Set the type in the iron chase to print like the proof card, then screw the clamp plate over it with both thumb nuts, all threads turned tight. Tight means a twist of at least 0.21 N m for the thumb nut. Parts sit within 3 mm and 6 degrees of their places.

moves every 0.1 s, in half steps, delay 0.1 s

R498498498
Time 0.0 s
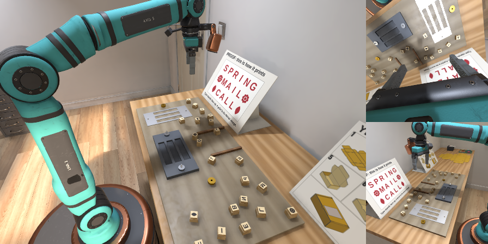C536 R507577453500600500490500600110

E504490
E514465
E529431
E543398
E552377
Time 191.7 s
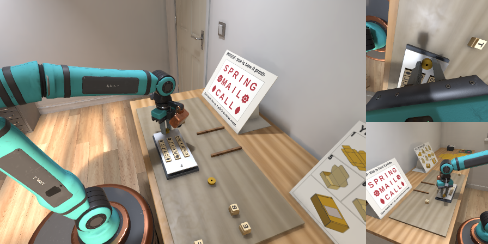C536 R480638424501600501567499574026

R499498499500654500500
R498498499500654500500
R498498499500654500500
R498498498500648502500
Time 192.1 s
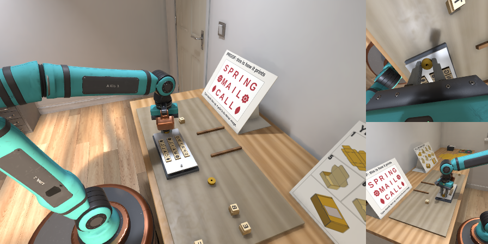C536 R480638424501600500600499503026

R498498498500630500500
R498498499500602500500
R497498499500564500500
hold
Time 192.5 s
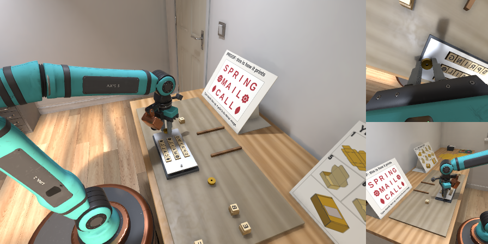C536 R480638424501600500580499440026

R499498498
hold
R499498499500502500500
hold
hold
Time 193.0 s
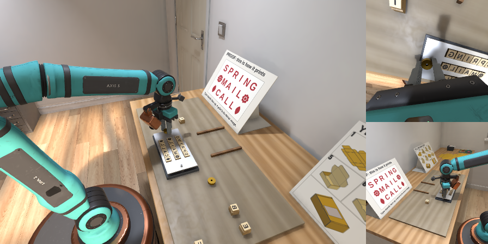C536 R480638424500600500574499433026

hold
R499498499500500500515
R499498499500500500507
hold
hold
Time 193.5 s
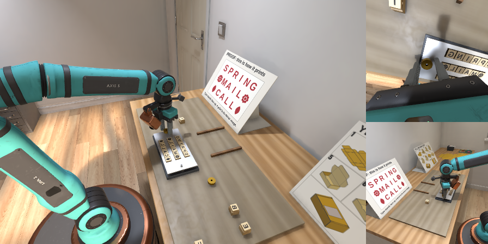C536 R480638423500600500574499433033

R497498500500492500500
R497498500500470500500
R497498500500442500500
R499498498500406500500
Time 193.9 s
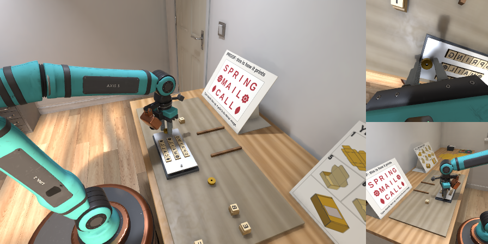C536 R480638423500600500579500438033

R499498498500376500500
R499498498500358500500
R498498501500350500500
R498498500500348500500
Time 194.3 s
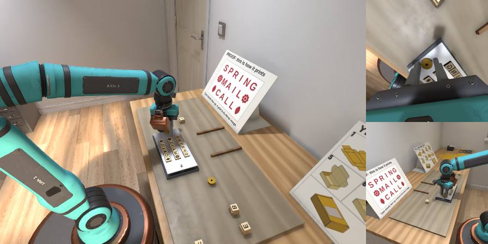C536 R480638423500600500600500495033

R498498500500346500500
R498498500500346500500
R498498499500346500500
R498498499500346500500
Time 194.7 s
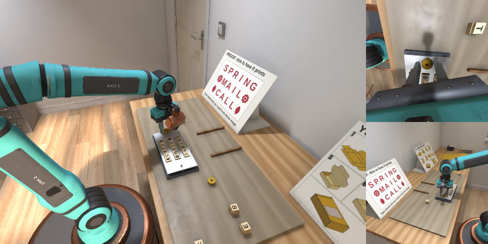C536 R480638423500600500573500569033

R497498500502346499500
R497498499502346499500
R498498501502348499500
R498498500500348500500
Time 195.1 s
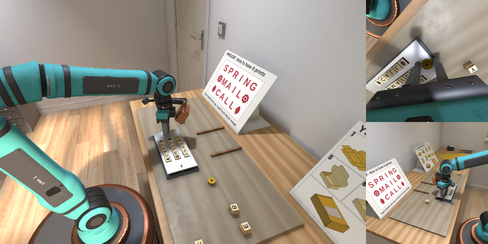C536 R480638423500600500501500600033

R500498500500348500500
R498498499500346500500
R498498499500346500500
R498498499500346500500
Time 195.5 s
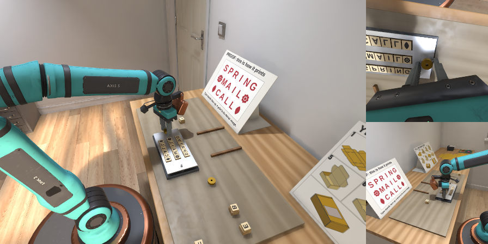C536 R480638424500600500429500570033

R499498498500346500500
R499498498501346502500
R498498499501346502500
R498498500500348500500
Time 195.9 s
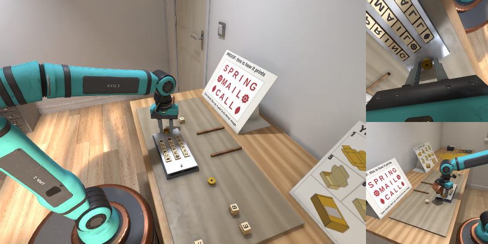C536 R480638423500600500400500497033

R498498500500348500500
R498498499500346500500
R498498499500346500500
R499498499500346500500
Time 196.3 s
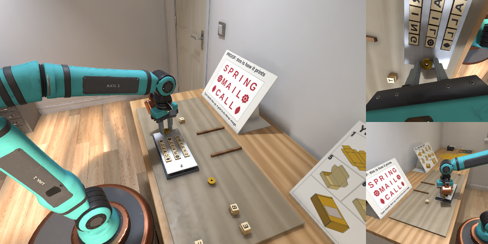C536 R480638423500600500433500426033

R499498498500348500500
R500498500500362500500
R500500500500384500500
R498498500500420500500
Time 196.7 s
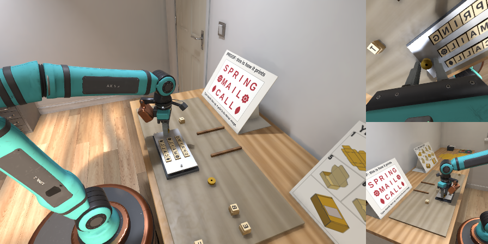C536 R480638423500600500504500400033

R498498500500454500482
hold
hold
hold
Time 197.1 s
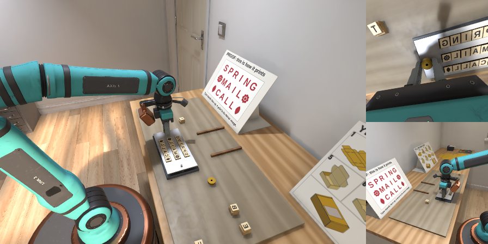C536 R480638423500600500531500405026

R498498499498502499500
R498498499498520499500
R498498499500546500500
R498498499500582500500
R498498500500614500500
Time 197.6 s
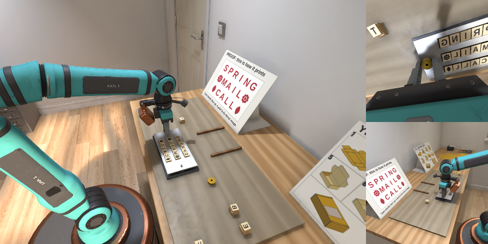C536 R480638423500600500524500403026

R498498498500636500500
R498498498500648500500
R498498498498652500500
R499498498498654501500
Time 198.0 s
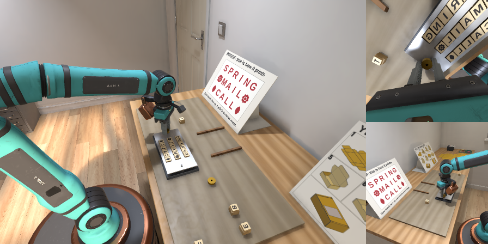C536 R480638423500600500461500408026

R499498498498654501500
R499498499500654500500
R498498499500654500500
R498498499500654500500
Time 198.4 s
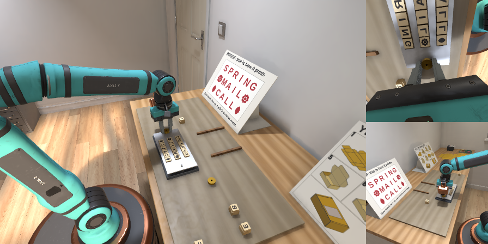C536 R480638424500600500407500464026

R498498498500654500500
R498498498500654500500
R498498499500654500500
R497498499500652500500
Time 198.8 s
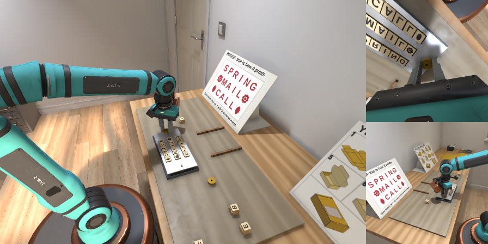C536 R480638424500600500409500542026

R497500500500652500500
R499498499500652500500
R498498499500654500500
R498498499500654500500
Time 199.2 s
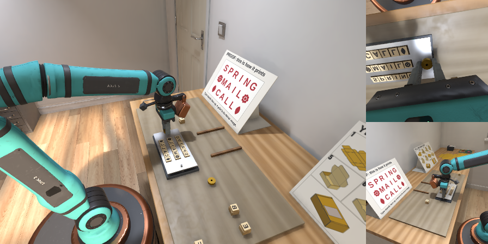C536 R480638423500600500467500595026

R498498500500654500500
R498498498500654500500
R498498499500654500500
R497498499500654500500
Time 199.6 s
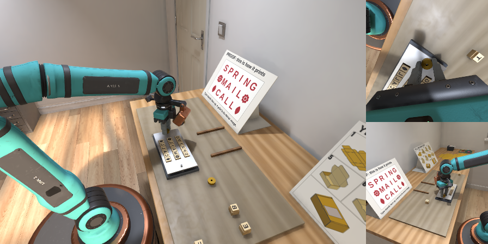C536 R480638423500600500546500589026

R497498500500654500500
R498498499500654500500
R498498499500654500500
R498498499500654500500
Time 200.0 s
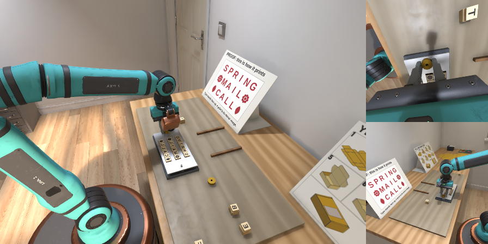C536 R480638423500600500596500528026

R498498500500644500500
R498498500500626500500
R497498499500594500500
R497498499500558500500
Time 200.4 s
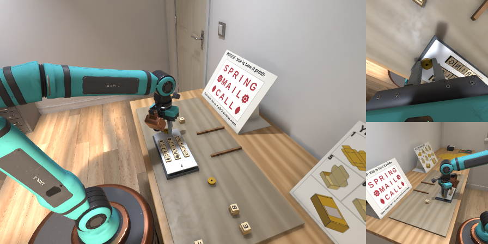C536 R480639423500600500589500454026

hold
hold
R499498498500504500500
hold
